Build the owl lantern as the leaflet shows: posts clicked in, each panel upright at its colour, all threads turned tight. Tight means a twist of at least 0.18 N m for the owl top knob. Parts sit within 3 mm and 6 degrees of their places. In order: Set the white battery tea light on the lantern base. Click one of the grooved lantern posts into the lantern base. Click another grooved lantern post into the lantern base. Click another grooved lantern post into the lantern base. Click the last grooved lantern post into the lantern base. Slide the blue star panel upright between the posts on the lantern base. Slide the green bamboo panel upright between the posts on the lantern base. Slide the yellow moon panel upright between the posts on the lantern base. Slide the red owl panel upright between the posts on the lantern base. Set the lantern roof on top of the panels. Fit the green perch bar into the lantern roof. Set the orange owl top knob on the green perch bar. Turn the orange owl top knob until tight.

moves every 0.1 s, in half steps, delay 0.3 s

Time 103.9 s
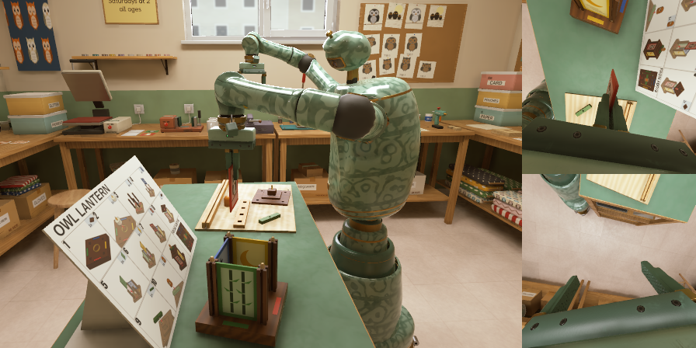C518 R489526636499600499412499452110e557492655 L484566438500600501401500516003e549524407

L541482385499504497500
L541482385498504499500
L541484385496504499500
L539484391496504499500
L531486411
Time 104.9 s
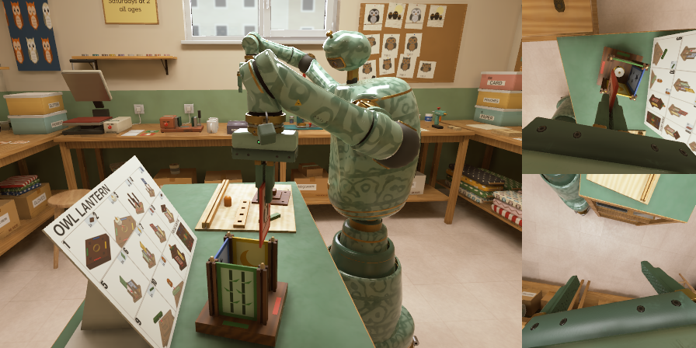C518 R489526636499600500412499452110e557492655 L502558385500600501403500523003e566534401

L503502499
hold
hold
L502508501
L502514501498502499500
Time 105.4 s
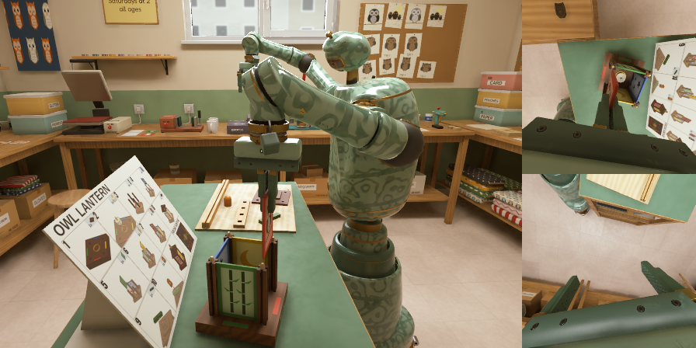C518 R489526636499600500412499452110e557491654 L503561383500600500403500523003e567534401

L500514500
L500510500
L502508501
L502508501
hold
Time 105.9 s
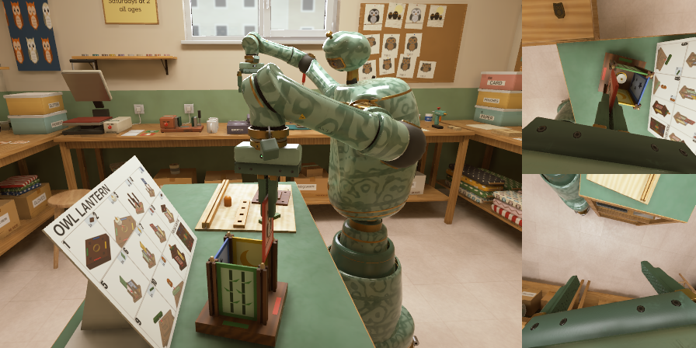C518 R489526636499600500412499452110e557491654 L503564383500600499403501524003e568534401

hold
hold
L500510500
L500522500
L501538498
L501552498
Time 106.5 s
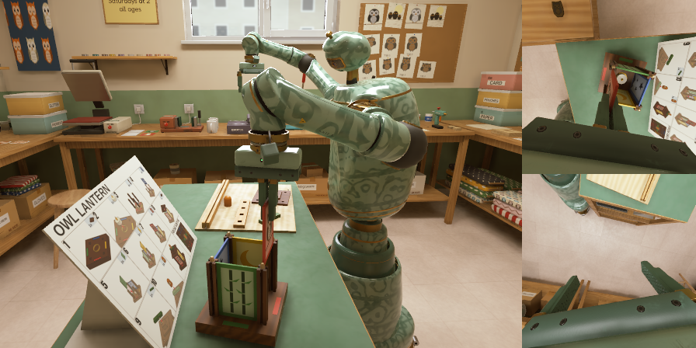C518 R489526636499600500412499452110e557491654 L503566383500600499403500524003e569535401

L500560500
L500562500
L502560501
L500558500
L500552500
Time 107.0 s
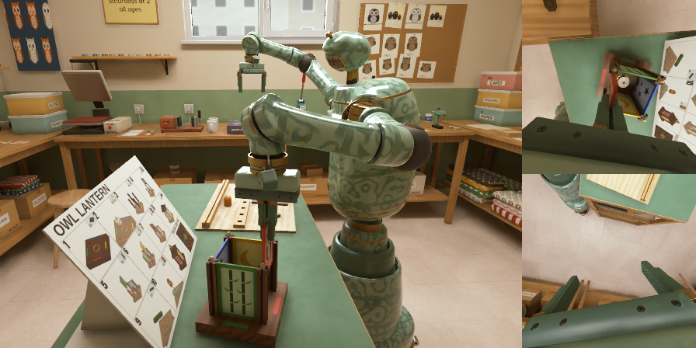C518 R489526636499600500412499452110e557491654 L502579383501600499403501523003e572537401

L500542500
L500528500
L500516500
L500508500
hold
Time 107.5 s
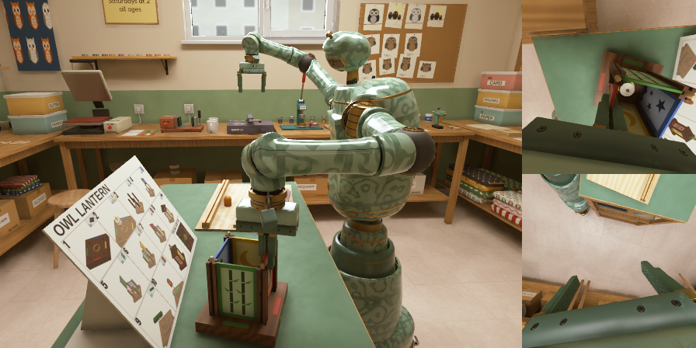C518 R489526636499600500412499452110e557491654 L503593383500600500403501523003e573538401

hold
hold
L500498500500500500519
hold
hold
hold
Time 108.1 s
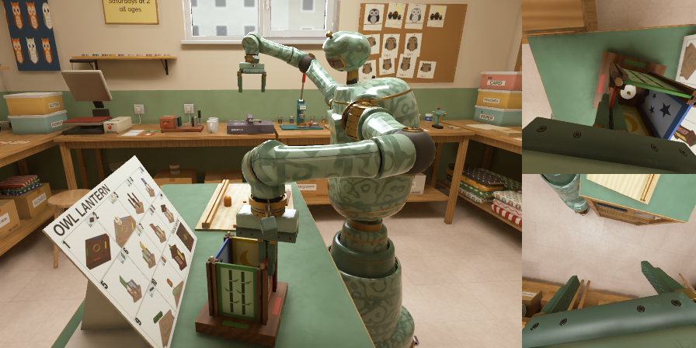C518 R489526636499600500412499452110e557491654 L503595383500600499403500523003e573538401

L502492501
L502476501
L502450505
L502424511500504500500
L503422537500510500500
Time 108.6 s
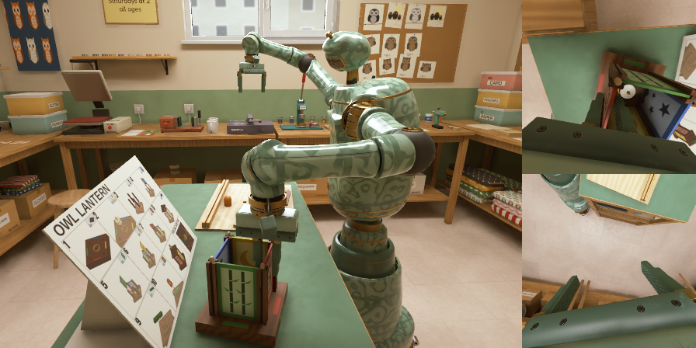C518 R489526636499600500412499452110e557491654 L503593383500600500403500523022e573538401

L504442574500520500500
L506472598500528500500
L507500612501532498500e505508498
L506514620501534498500
L506518622503534499500
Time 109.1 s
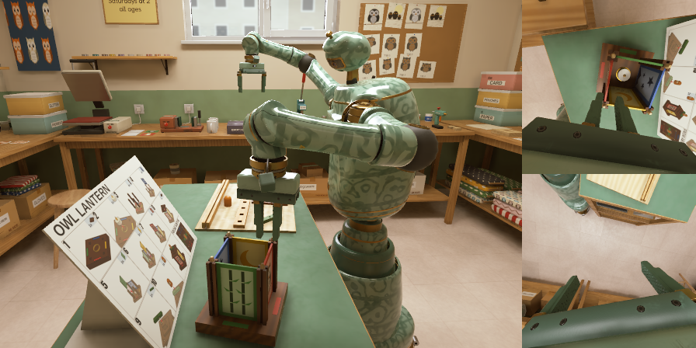C518 R489526636499600500412499452110e557491654 L503577395499600499406500534022e575536401

L506518622503534499530
L506518620503534499500
L508520621503534499500
L507520622503534499500
L507518622503534499500
